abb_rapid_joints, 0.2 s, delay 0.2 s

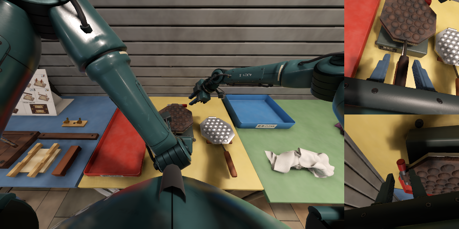R joints 102 26 -126 71 -49 35 -71, 628 -108 167, 31 46 -83, -94 0 -34, 31. L joints 127 -11 -127 130 -120 67 -31, 361 -4 187, 68 -1 -73, -1 -100 0, 46. Torso joints 457. Base. Head 0 45. Camera 111 0 568, 71 0 -70, 0 -100 0
T_ROB_R: MoveAbsJ [101.6,26.5,-125.8,70.9,-49.3,35.2,-71.1], vmax, fine, tool0;
T_ROB_R: g_MoveTo 30.6;
T_ROB_L: MoveAbsJ [126.7,-10.7,-127.3,129.8,-120.3,67.4,-31.4], vmax, fine, tool0;
T_ROB_L: g_MoveTo 45.8;
Set_torso [457.0];
Set_base [0.0,0.0,0.0];
Set_head [0.0,44.7];

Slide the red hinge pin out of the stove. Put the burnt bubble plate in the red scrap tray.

T_ROB_R: MoveAbsJ [95.6,22.9,-124.0,63.7,-48.2,34.4,-74.1], vmax, fine, tool0;
T_ROB_L: MoveAbsJ [112.8,-13.6,-131.1,125.2,-131.7,81.0,-28.3], vmax, fine, tool0;
Set_head [-0.1,44.6];
